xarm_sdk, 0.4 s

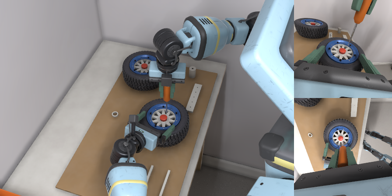R 526 -28 211, 1 1 -100, -85 -53 -1, 22. L 537 15 98, 10 -96 -27, -99 -10 0, 110. Base. Camera 43 627 1078, 45 -51 -74, -78 -63 -4
right.set_servo_cartesian([526.4, -28.0, 211.1, -179.3, 0.2, -57.9])
right.set_gripper_position(170)
left.set_servo_cartesian([537.1, 15.4, 97.6, 180.0, -74.3, -84.0])
left.set_gripper_position(847)
base.move(0.0, 0.0, 0.0)

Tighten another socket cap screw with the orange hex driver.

right.set_servo_cartesian([514.4, -68.6, 209.4, -179.5, -0.3, -7.8])
right.set_gripper_position(98)
left.set_servo_cartesian([536.5, 15.3, 92.6, 178.6, -73.7, -82.7])
base.move(-0.1, -0.1, 0.0)
